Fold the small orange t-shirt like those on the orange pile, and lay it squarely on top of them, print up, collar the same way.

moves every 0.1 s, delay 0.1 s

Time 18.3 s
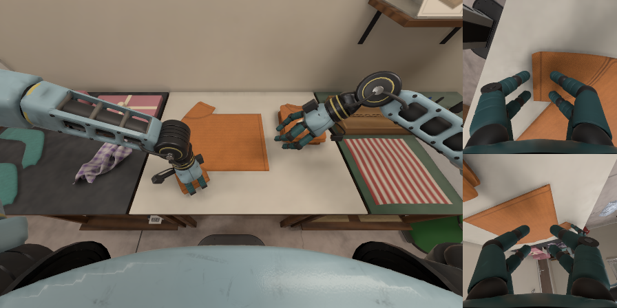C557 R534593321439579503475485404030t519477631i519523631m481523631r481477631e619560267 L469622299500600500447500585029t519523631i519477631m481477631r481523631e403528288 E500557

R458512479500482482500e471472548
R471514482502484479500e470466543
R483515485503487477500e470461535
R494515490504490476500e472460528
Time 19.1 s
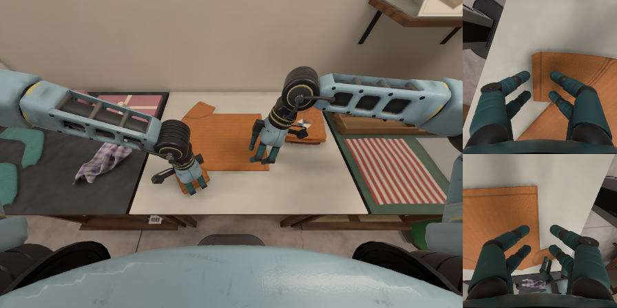C557 R522602313481598494499494400030t519477631i519523631m481523631r481477631e601538288 L469622299500600500447500585029t519523631i519477631m481477631r481523631e404528288 E500557

R514504504505499485500e484474505
R512502503504499488500e487480503
R509501502503500492500e490486502
hold
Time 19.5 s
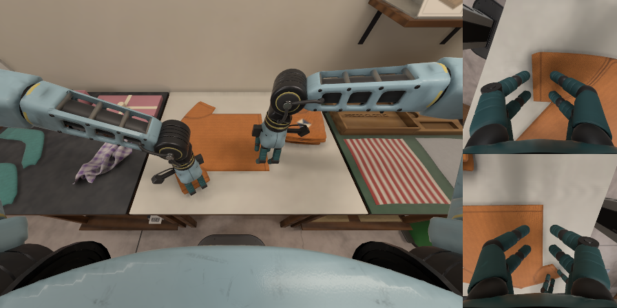C557 R526604315497600499500499400030t519477631i519523631m481523631r481477631e597531289 L469621299500600500447500585029t519523631i519477631m481477631r481523631e404528288 E500557

R502500500501500498500
hold
hold
R500502499
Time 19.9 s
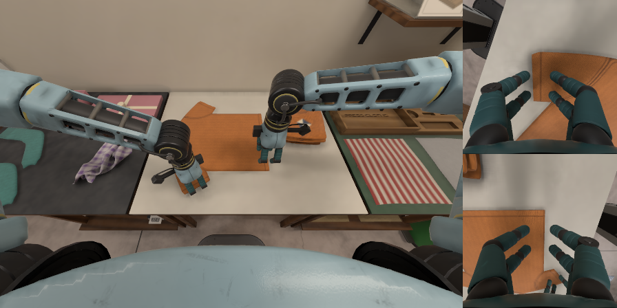C557 R527604315500600500500500400030t519477631i519523631m481523631r481477631e597530289 L469621299500600500447500585029t519523631i519477631m481477631r481523631e404528288 E500557

R500506499 L500500499
R500510499 L500501499
R500513499 L500502499
R500515499 L500502499
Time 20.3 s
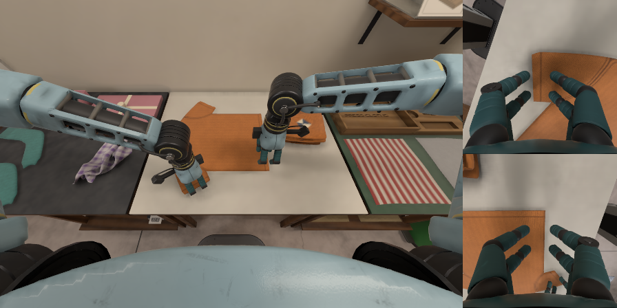C557 R527607315500600500500500400030t519477631i519523631m481523631r481477631e596531289 L469622299500600500447500585029t519523631i519477631m481477631r481523631e404528288 E500557

R500517498 L500502499
R500518498 L500503500
R500519499 L500503500501499500500
R500520499 L500503499
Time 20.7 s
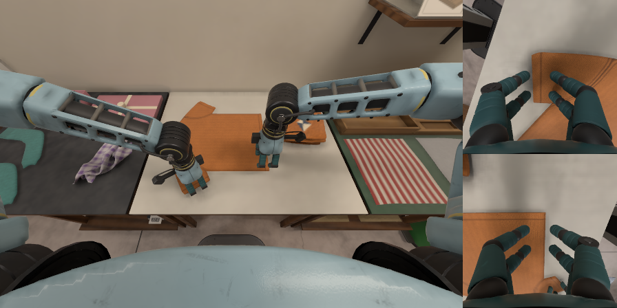C557 R527612315500600500500500400030t519477631i519523631m481523631r481477631e596534291 L469623299500600500447500585029t519523631i519477631m481477631r481523631e404529289 E500557

R500520499 L500503499e497508501
R500519499 L501503499e497512502
R500518499 Le495513501
R500517499 L501502499
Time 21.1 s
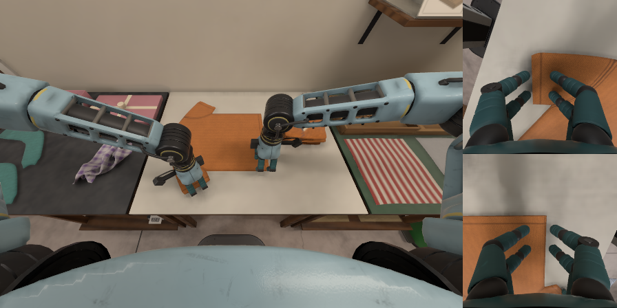C557 R527619315500600500500500400030t519477631i519523631m481523631r481477631e595537292 L469624299500600501446499584029t519523631i519477631m481477631r481523631e403531289 E500557

R501516499 L500502499
R501513499 L500502499
R500511499
L500501499
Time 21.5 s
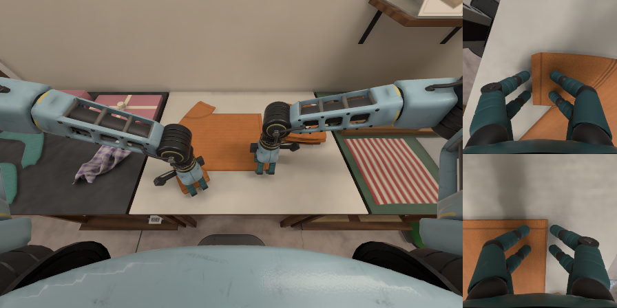C557 R527624315500600500500500400030t519477631i519523631m481523631r481477631e594539293 L469624299500600501446499584029t519523631i519477631m481477631r481523631e403533289 E500557

hold
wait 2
R500501499 L500501499
R500502499 L500502499
R500503499
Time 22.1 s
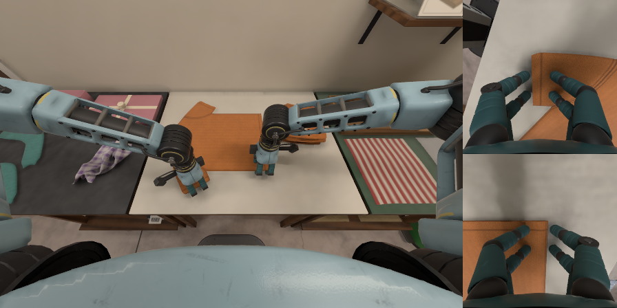C557 R527625315500600500500500400030t519477631i519523631m481523631r481477631e594539293 L469625299500600501446499584029t519523631i519477631m481477631r481523631e403533290 E500557

R500503499 L500503499
hold
R500503499t500499500 Lt500501500
hold
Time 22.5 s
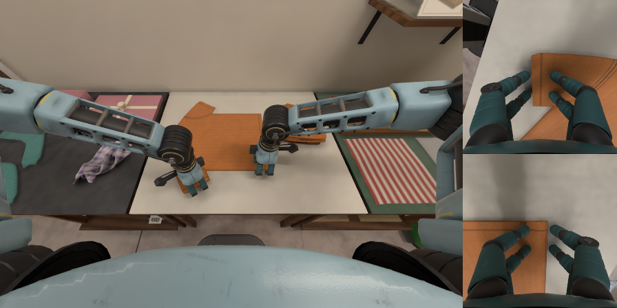C557 R527625315500600501500501400030t519477631i519523631m481523631r481477631e594539294 L469625299500600501446499584029t519523631i519477631m481477631r481523631e403533290 E500557

hold
R500503500t500504500i500495500m500495500r500505500 L499502501t500496500i500505500m500505500r500496500
R500503501
R500503502t500504500i500494500m500494500 L498502502t500496500i500505500m500505500r500496500
R501502502t500504501i500494500m500494500r500504501 L498502502t500496500i500505500m500505500r500496500
R501502502t500504501i500494500m500494500r500504501 Lt500496501i500505500m500505500r500496501
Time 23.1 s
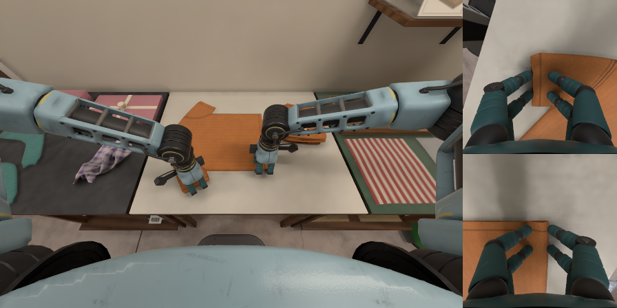C557 R527625316500600501500501400020t519481631i519518631m481518631r481481631e594539293 L469625300500600501446499584020t519519631i519482631m481482631r481519631e403533290 E500557

R501502502t500504501i500494500m500494500r500504501 L498501502i500505500m500505500r500496501
R501503502t500505500i500494500m500494500r500505500 Lt500496501i500505500m500505500r500496501
R501503502t500506500i500494500m500494500r500506500 L498502502t500495500i500505500m500505500r500495500
R500503503t500506500i500494500m500494500r500505500 L498502502t500495500i500505500m500505500r500495500
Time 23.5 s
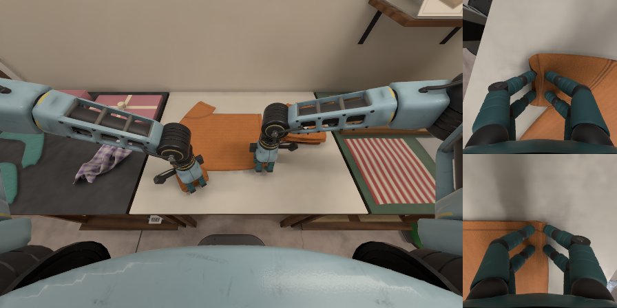C557 R527625317500600501500501400008t519487631i519511631m481511631r481486631e594540294 L468625301500600501446499584011t519514631i519487631m481488631r481514631e402533289 E500557

Rt500505500i500494500m500494500r500505500 L498502502t500494500i500506500m500505500r500494500
R500503501t500505500i500494500m500494500r500505500 Lt500495500i500506500m500505500r500495500
Ri500494500m500494500r500505500 Lt500495500i500506500m500506500r500495500
R501503500t500501500i500498499m500493499r500506500 Lt500494500i500507500m500506500r500494500
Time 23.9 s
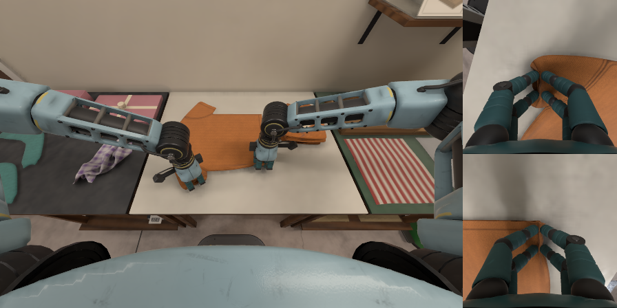C557 R527625318500600501500501400001t519491632i519508633m481507632r481490632e593540294 L468625302500600501446499584001t519509631i519492632m481492632r481510632e402533289 E500557

Rt500503499i500495498m500496498r500503499 Lt500499499i500508498m500507499
Rt500516492i500476487m500477487r500521489 Li500504498m500507499r500495499
Rt500527484i500461472m500462471r500537474 Lt500485492i500524487m500522488r500478488
Rt500534476i500453457m500455457r500545460 Lt500472484i500538472m500537472r500463473
Lt500465475i500546456m500546455r500454457
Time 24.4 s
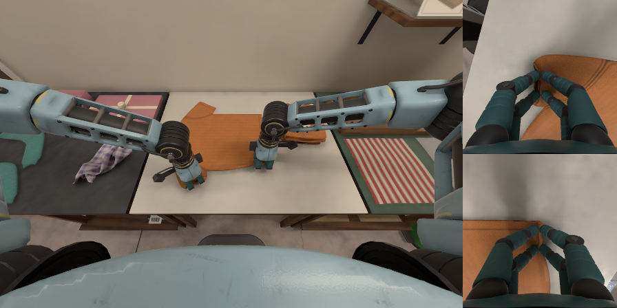C557 R527624318500600501500501400000t519491632i519507632m481505632r481491632e593540294 L468625302500600501446499584000t519508631i519494632m481494633r481509632e402533289 E500557

Lm500545456r500454458
Lt500466476m500545457
Li500545457
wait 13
R500502500 L500500500
R500500501 L500498501499501500500
R500498502 L500494502500502500500
R500495502 L500491502500502500500
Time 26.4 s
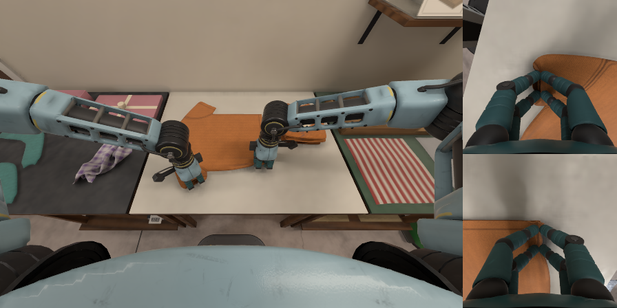C557 R527624318500600500500500400000t519491632i519507632m481505632r481491632e593539294 L468624302500600500447500585000t519508631i519494632m481494632r481509632e401533289 E500557

R500493502 L500488502500502500500
R500491501 L500486502500502500500
R500491501 L500486502500502500500
R500491501 L500487501500503500500
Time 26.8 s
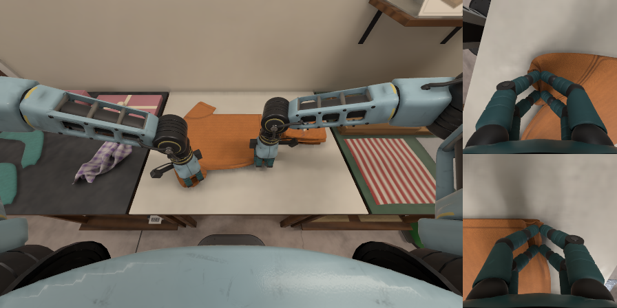C557 R527622319500600500500500400000t519491632i519507632m481505632r481491632e594539293 L467620303500600500449500586000t519508631i519494632m481494632r481509632e400531287 E500557

R501493502 L500489501
R501494501 L500491501
L500494501
R500498500
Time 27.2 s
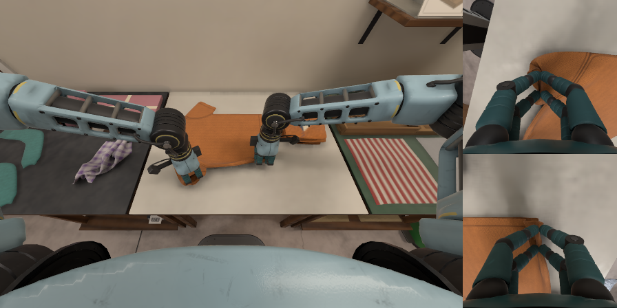C557 R527620319500600500500500400000t519491632i519507632m481505632r481491632e594538293 L467617303500600500451500587000t519504630i519496631m481494632r481509632e400530286 E500557

Lt500470478i500544458
hold
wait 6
L501502497
R500499499 L501504496500499500500
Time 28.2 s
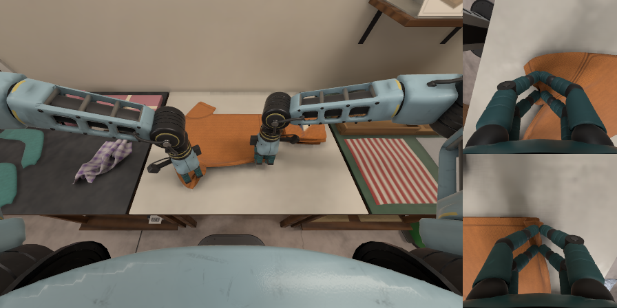C557 R527620320500600500500500400000t519491632i519507632m481505632r481491632e594538293 L468617303500600500451500587000t519504630i519496632m481494632r481509632e400530286 E500557

L502507494
L502508493500498500500
L502509492500497500500
L502509492
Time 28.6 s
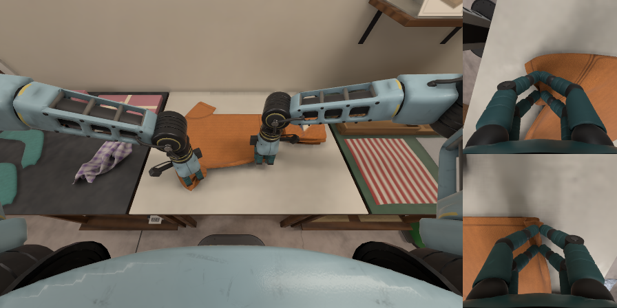C557 R527619320500600500500500400000t519491632i519507632m481505632r481491632e594538293 L468619302500600500449500586000t519504630i519496632m481494632r481509632e400531287 E500557

L502509492500498500500
L502507493500498500500
L501505495
hold
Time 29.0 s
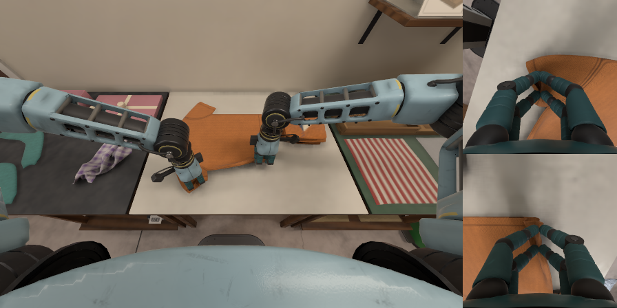C557 R527619320500600500500500400000t519491632i519507632m481505632r481491632e594538293 L469622299500600500447500585000t519504630i519496632m481494632r481509632e401532288 E500557

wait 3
Lt500471480i500542461m500544460r500456461
L499499499t500484489i500528478m500530477r500469477
L498498499t500506499i500500496m500501495r500497495e500496499
L497498498t500519501i500482499m500483498r500514498
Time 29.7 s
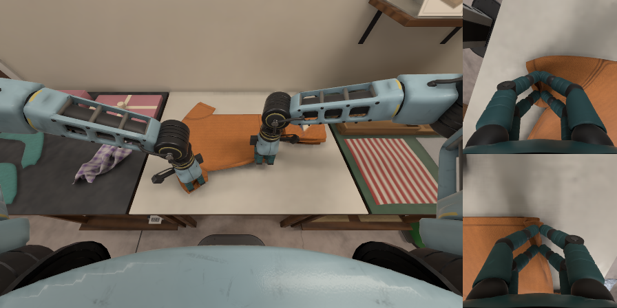C557 R527620320500600500500500400000t519491632i519507632m481505632r481491632e594538293 L468622299500600500447500585000t519506629i519495631m481493631r481509631e401532288 E500557

L497498498t500518502i500481500m500481499r500517499
L497498498i500483502m500481501r500518501
L496498498m500492501r500508501
L496497498r500502500
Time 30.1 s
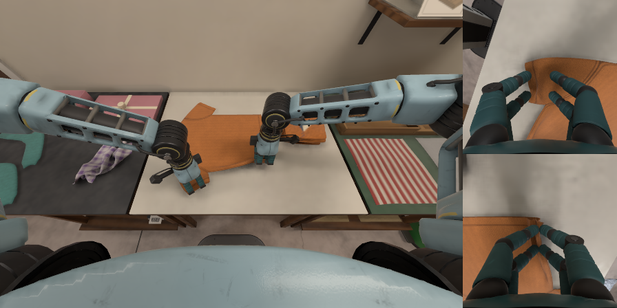C557 R527620320500600500500500400000t519491632i519507632m481505632r481491632e594538293 L467622299500600500447500585030t519523631i519477631m481475631r481525631e400531287 E500557

L496498498m500501500r500499500
L497498498i500499500
L497498499
L498498499
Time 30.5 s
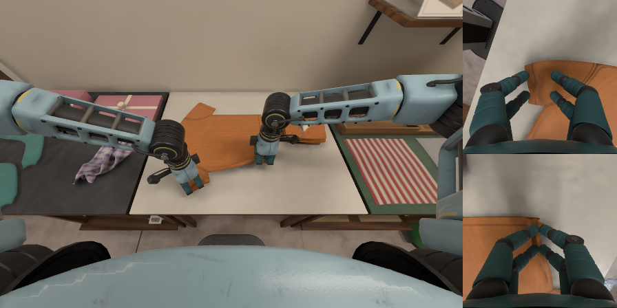C557 R527620320500600500500500400000t519491632i519507632m481505632r481491632e594538293 L466621299500600500447500585032t519524631i519476631m481476631r481525631e399531286 E500557

hold
L499499499
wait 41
L501501500
L502502501
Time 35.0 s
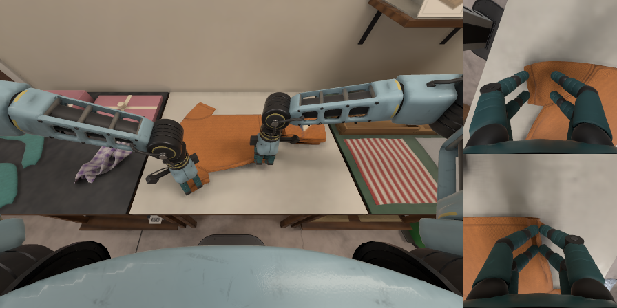C557 R527620320500600500500500400000t519491632i519507632m481505632r481491632e594538293 L466621299500600500447500585032t519524631i519476631m481476631r481525631e399531286 E500557

L504504502
L504505502
L503506501
L502506501
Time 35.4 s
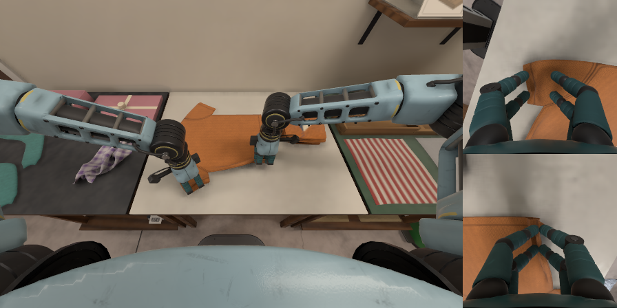C557 R527620320500600500500500400000t519491632i519507632m481505632r481491632e594538293 L467622300500600500447500585032t519524631i519476631m481476631r481525631e400532287 E500557

L501507500
L501507500
L501506499
L500505499
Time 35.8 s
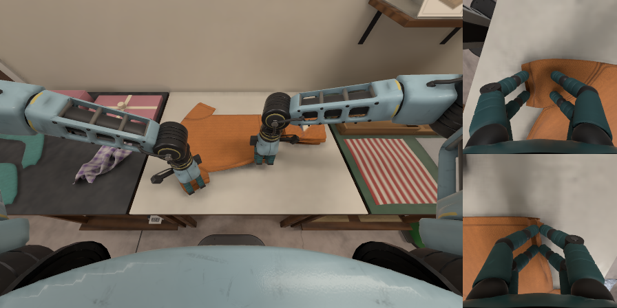C557 R527620320500600500500500400000t519491632i519507632m481505632r481491632e594538293 L467625300500600500447500585032t519524631i519476631m481476631r481525631e401533288 E500557

L500503499
hold
hold
Lt500499500i500501500m500501500
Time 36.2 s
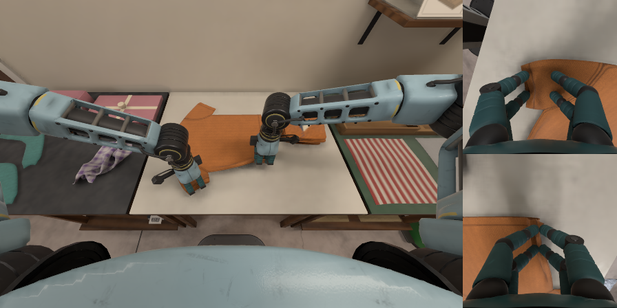C557 R527620320500600500500500400000t519491632i519507632m481505632r481491632e594538293 L467625300500600500447500585031t519524631i519476631m481476631r481525631e401533289 E500557

L499502500t500495500i500505500m500505500r500496500
L499502501
L498502502t500495500m500505500r500496500
L498502502t500495500i500504500m500505500r500496500
L497502502t500495500i500504500m500505500r500496500
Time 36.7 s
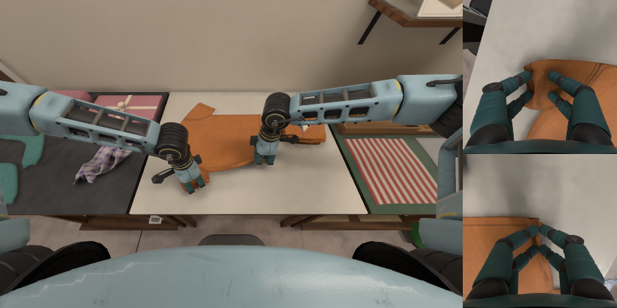C557 R527620320500600500500500400000t519491632i519507632m481505632r481491632e594538293 L467625301500600500447500585021t519518631i519481631m481481631r481520631e401533288 E500557

L497502503t500495500i500504500m500505500
Lt500495500i500504500m500505500r500496500
L498502503t500496500m500505500e496506499
L498501503t500496500i500503501m500505500r500497501e495509499
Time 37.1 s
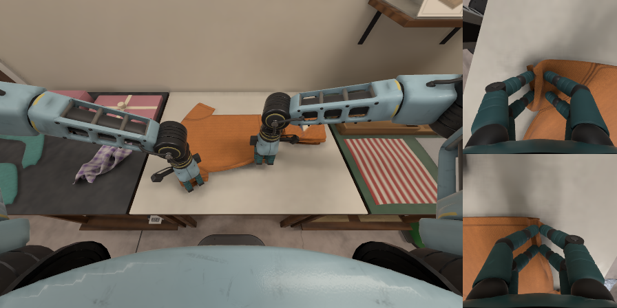C557 R527620320500600500500500400000t519491632i519507632m481505632r481491632e594538293 L466625302500600500447500585011t519512631i519485630m481487631r481516630e400534288 E500557

L498501503t500496500i500498501m500505500r500497501e493510498
Lt500496500m500505500r500497500
Lt500496500i500498500m500505500r500496500
L499502500t500496500m500505500r500496500
